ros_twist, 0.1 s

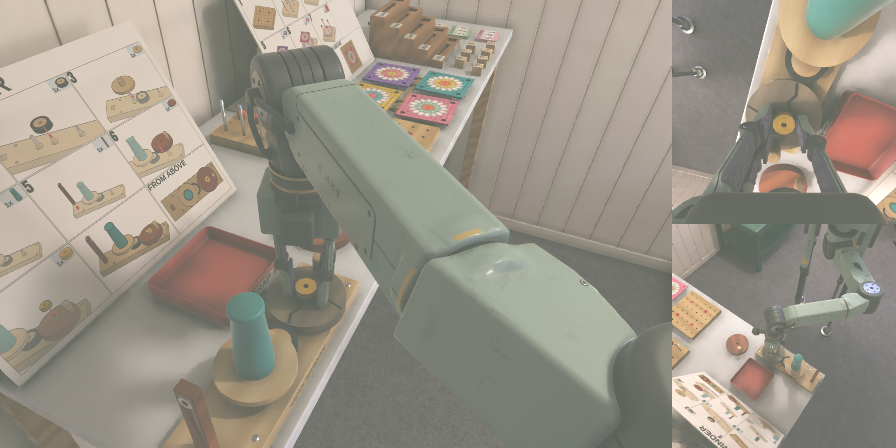R 751 -163 63, 0 0 -100, 100 -2 0, 29. Camera 693 228 485, 4 -76 -64, -100 -6 1

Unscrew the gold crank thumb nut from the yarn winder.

twist: {linear: {x: 0.000, y: 0.000, z: 0.000}, angular: {x: 0.00, y: 0.00, z: -2.11}}
gripper: {position: 0.040}
